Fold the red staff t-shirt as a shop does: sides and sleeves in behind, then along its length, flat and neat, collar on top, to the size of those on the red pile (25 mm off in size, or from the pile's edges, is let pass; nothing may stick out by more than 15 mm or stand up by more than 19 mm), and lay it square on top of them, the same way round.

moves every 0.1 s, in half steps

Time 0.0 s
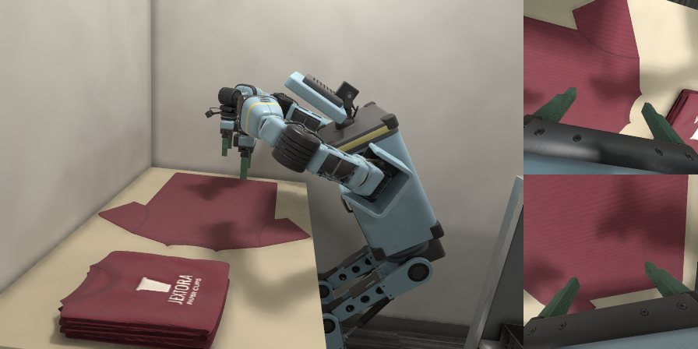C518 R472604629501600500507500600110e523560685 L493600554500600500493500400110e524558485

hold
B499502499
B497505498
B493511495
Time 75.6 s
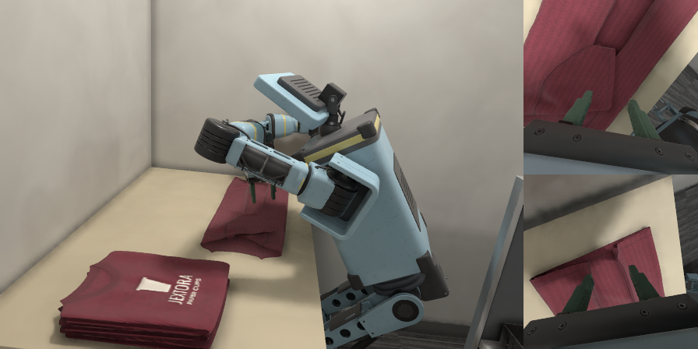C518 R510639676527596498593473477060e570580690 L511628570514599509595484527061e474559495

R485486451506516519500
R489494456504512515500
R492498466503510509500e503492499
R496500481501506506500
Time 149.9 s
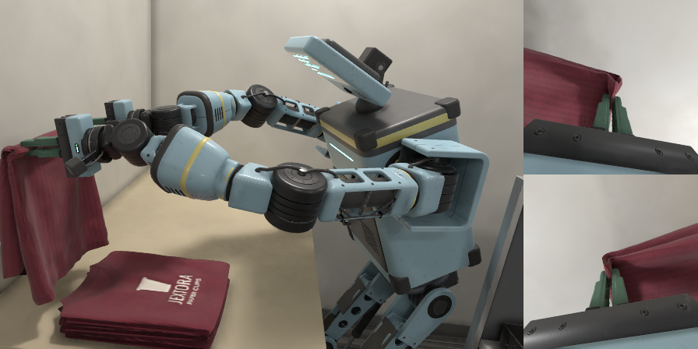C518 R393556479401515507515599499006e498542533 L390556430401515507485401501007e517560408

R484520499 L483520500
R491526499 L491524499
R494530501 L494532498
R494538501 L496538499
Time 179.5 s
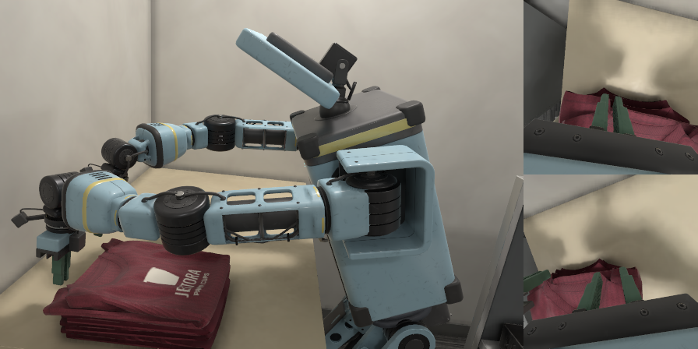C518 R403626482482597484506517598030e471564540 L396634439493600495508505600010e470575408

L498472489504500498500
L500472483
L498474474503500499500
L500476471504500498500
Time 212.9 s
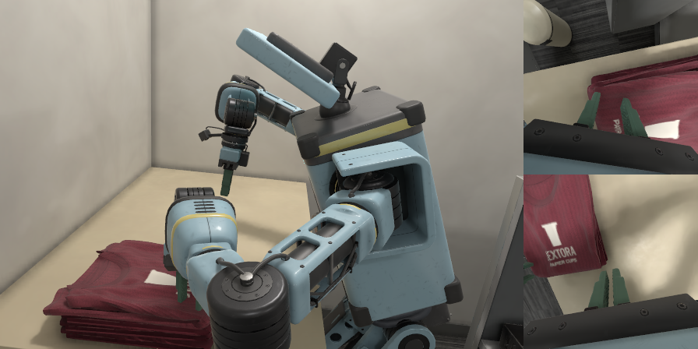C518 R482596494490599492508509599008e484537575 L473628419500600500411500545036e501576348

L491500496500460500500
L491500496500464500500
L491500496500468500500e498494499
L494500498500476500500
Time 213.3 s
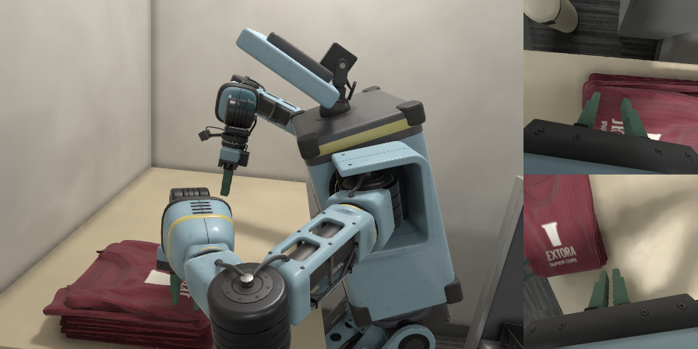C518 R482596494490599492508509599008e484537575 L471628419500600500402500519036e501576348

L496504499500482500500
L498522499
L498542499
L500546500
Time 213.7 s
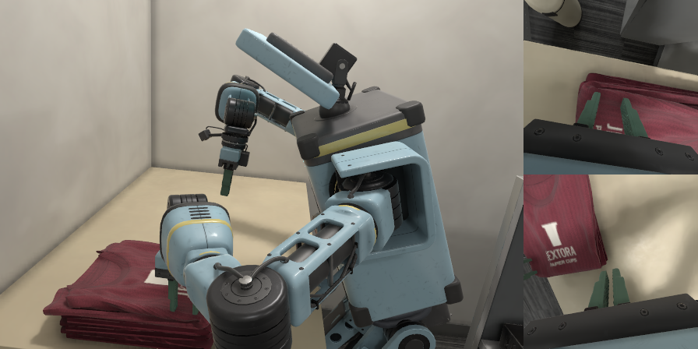C518 R482596494490599492508509599008e484537575 L470633418501600500401501511036e501577348

L500538500
L500520500
hold
L500494500
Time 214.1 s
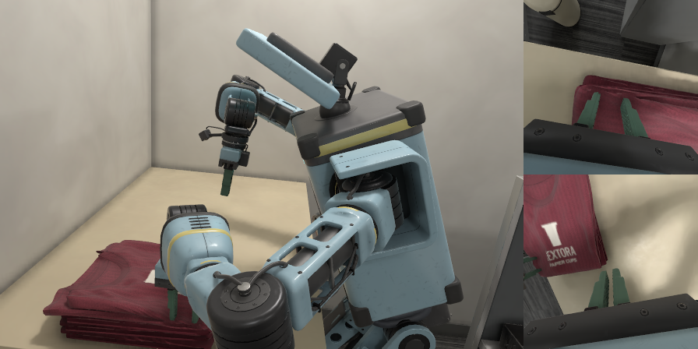C518 R482596494490599492508509599008e484537575 L470637418500600500401500511036e502579348

L500478500
L500460500
L497452501
L479466502
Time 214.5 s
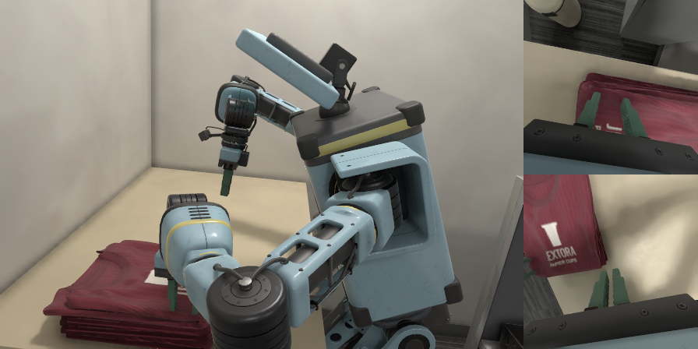C518 R482596494490599492508509599008e484537575 L470630418500600500401500511036e501577348

L462486503
L470498501
L488500499
hold
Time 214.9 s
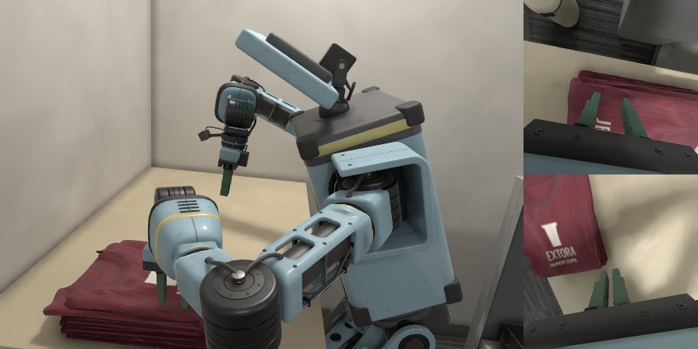C518 R482596494490599492508509599008e484537575 L464628419501600500401501511036e499576350

hold
L500522500
L499544502e503510499
L500548500
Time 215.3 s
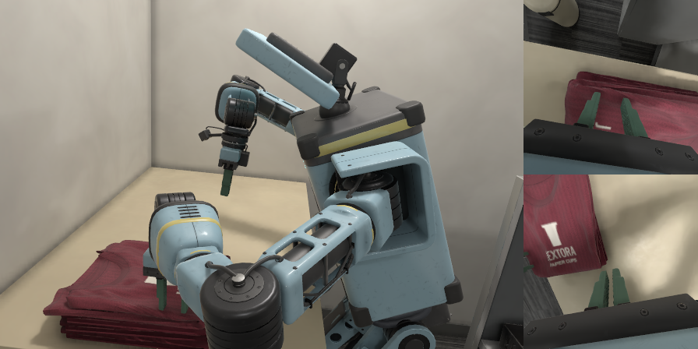C518 R482596494490599492508509599008e484537575 L464633419501600500401501511036e499578350

L500536500
L502522501
L500506500
L500492500
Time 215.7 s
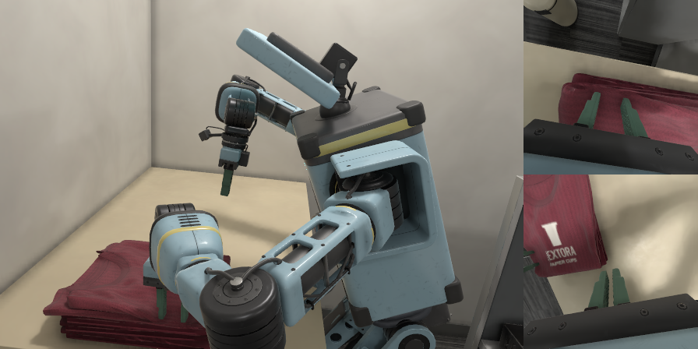C518 R482596494490599492508509599008e484537575 L464637419500600500401500511036e499579350

L500478500
L500462500
L496452499
L469466503
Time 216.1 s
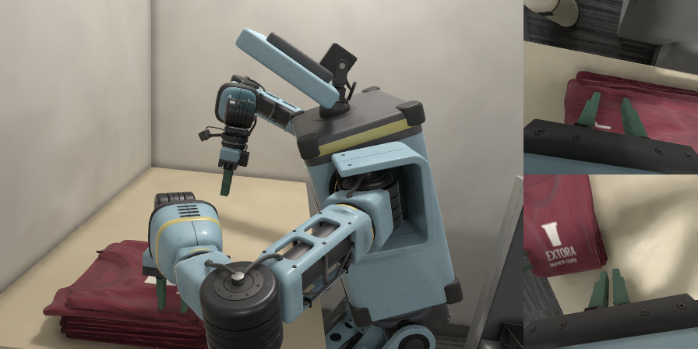C518 R482596494490599492508509599008e484537575 L464631419500600500401500511036e499576350

L438486506
L421498506
L423504506
L452522503
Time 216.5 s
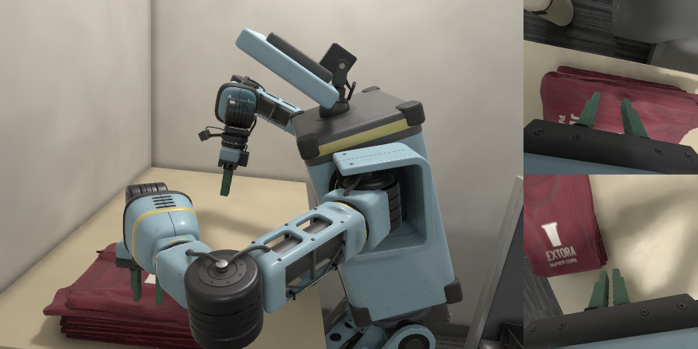C518 R482596494490599492508509599008e484537575 L449629420501600500401501511036e492576356

L484540501e495510507
L500546500
L501538498
L500522500
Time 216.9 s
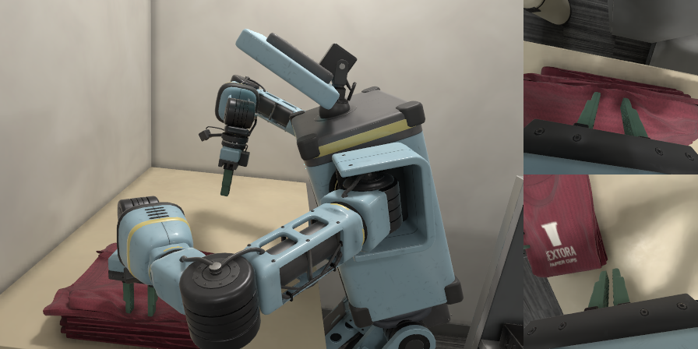C518 R482596494490599492508509599008e484537575 L447637420501600500401501511036e492579357

L500506500
L500492500
L500478500
L500460500
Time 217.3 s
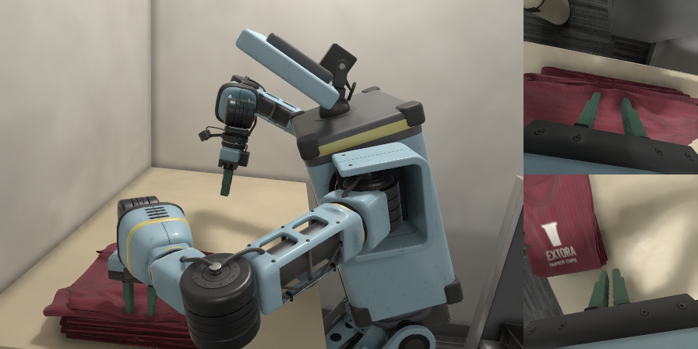C518 R482596494490599492508509599008e484537575 L447636420500600500401500511036e492578357

L497452501
L480466501
L463490501
L470522501
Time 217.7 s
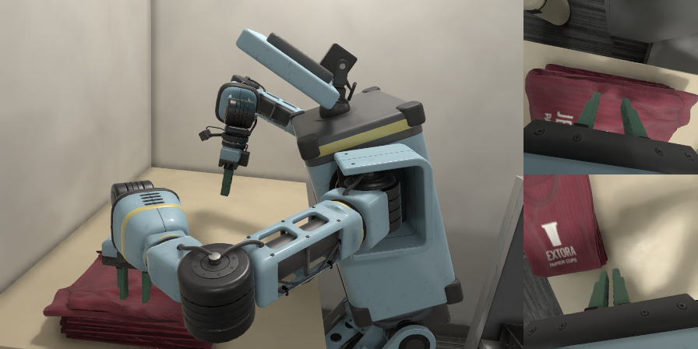C518 R482596494490599492508509599008e484537575 L443628420500600500401500511036e490576359

L487542501
L498546499
L500536500
L500522500
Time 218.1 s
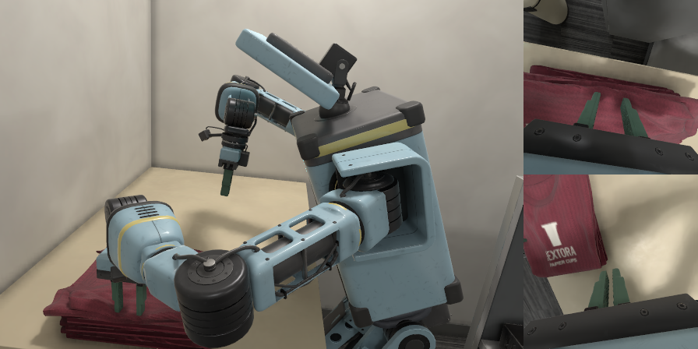C518 R482596494490599492508509599008e484537575 L441636420501600500401501511036e489580360

L500506500
L501492498
L501478498
L500460500
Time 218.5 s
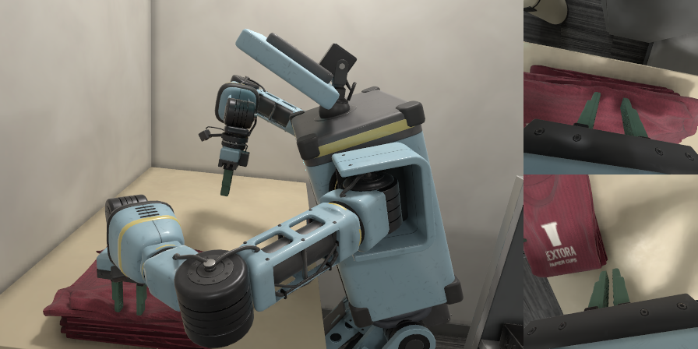C518 R482596494490599492508509599008e484537575 L441635420500600500401500511036e489579360

L500452500
L500466500
hold
hold
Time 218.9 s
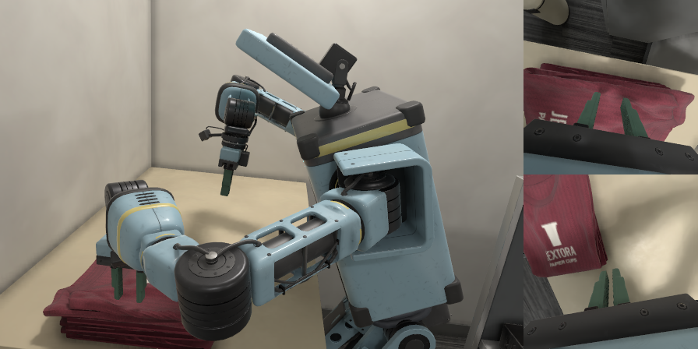C518 R482596494490599492508509599008e484537575 L441628420500600500401500511036e489576360

L500500500
L496500499
L467498502e487490515
L437498503
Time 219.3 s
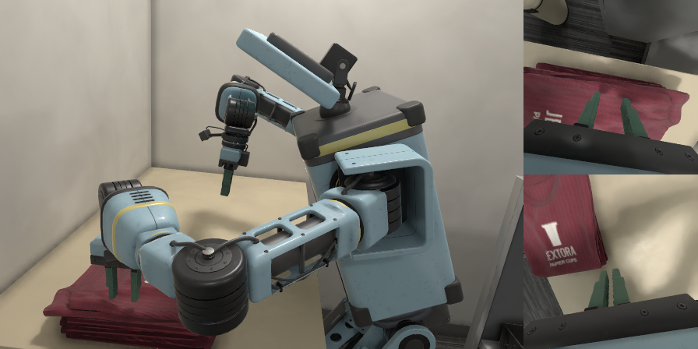C518 R482596494490599492508509599008e484537575 L437628420500600500401500511036e488576361

L422498505
L427504503
L453520502
L484540501
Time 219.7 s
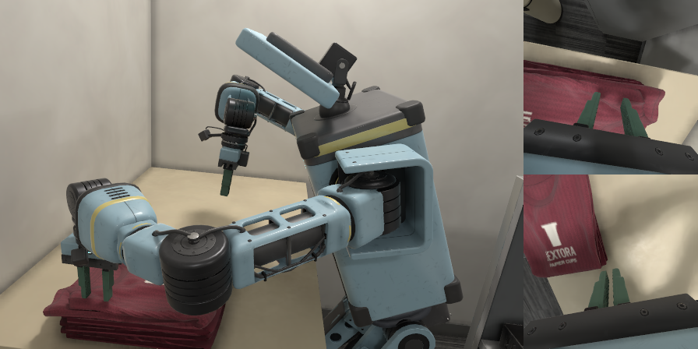C518 R482596494490599492508509599008e484537575 L424631421501600500401501511036e482575370

L500546500
L500538500
L500520500
hold
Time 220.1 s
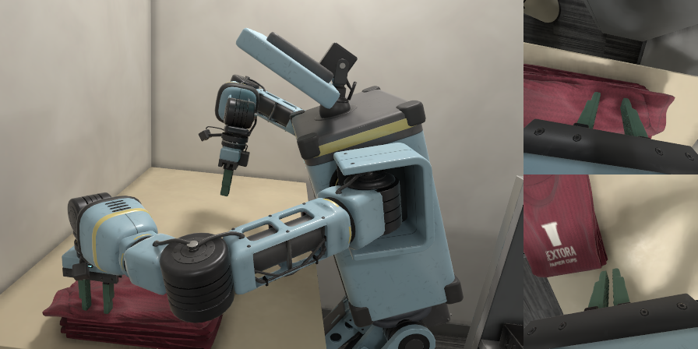C518 R482596494490599492508509599008e484537575 L424637421500600500401500511036e482579371

hold
L500500500
L500490500
L500474500
L500458500
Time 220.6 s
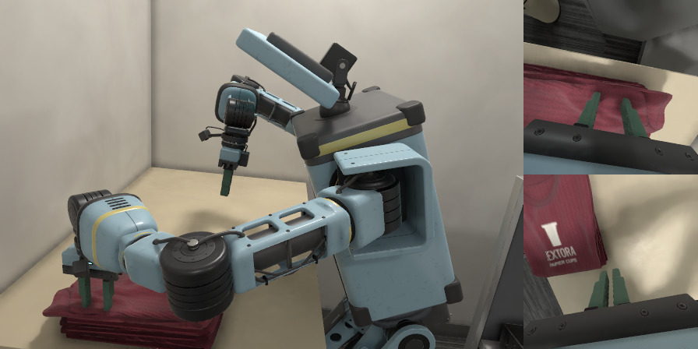C518 R482596494490599492508509599008e484537575 L424635421500600500401500511036e482578370

L497452501
L476466500
L456492501
L463522501
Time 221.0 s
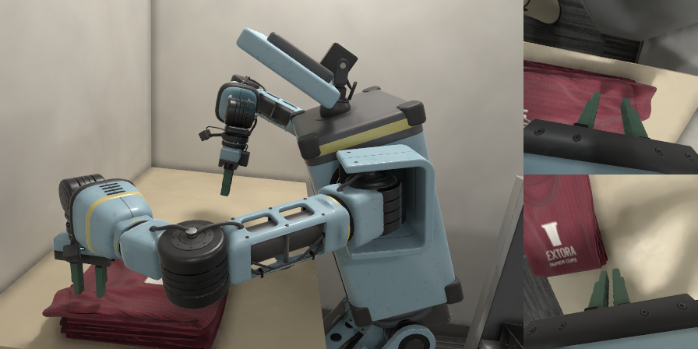C518 R482596494490599492508509599008e484537575 L420628421501600500401501511036e480575373

L486542500
L499546497
L500536500
L500522500
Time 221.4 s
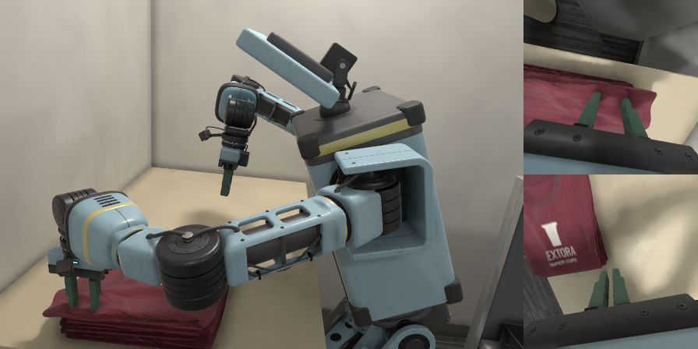C518 R482596494490599492508509599008e484537575 L418636421501600500401501511036e479578375

hold
hold
L500500500
L500490500
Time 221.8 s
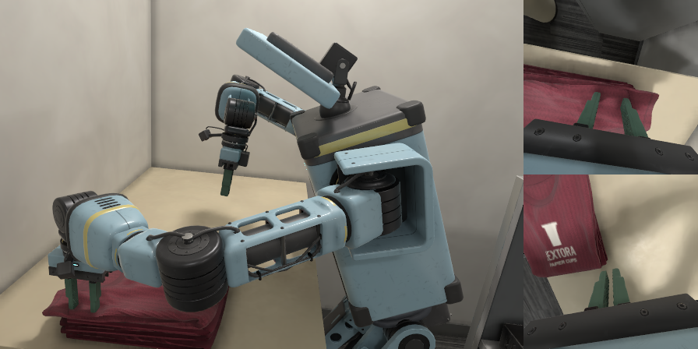C518 R482596494490599492508509599008e484537575 L418637421500600500401500511036e479578375

L500474500
L500458500
L500450500
L502468501
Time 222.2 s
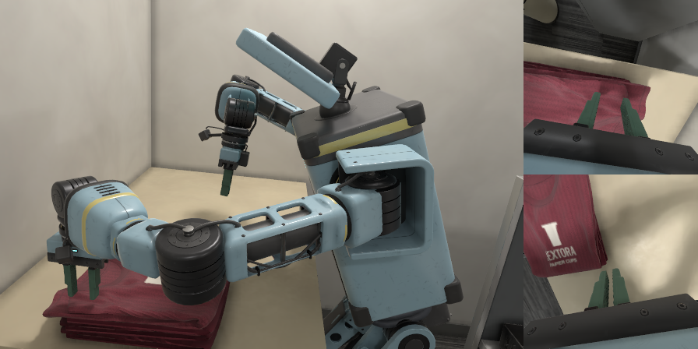C518 R482596494490599492508509599008e484537575 L418628421500600500401500511036e479575375

L502490501
hold
hold
L501488496500504500474
L500476490500508500500
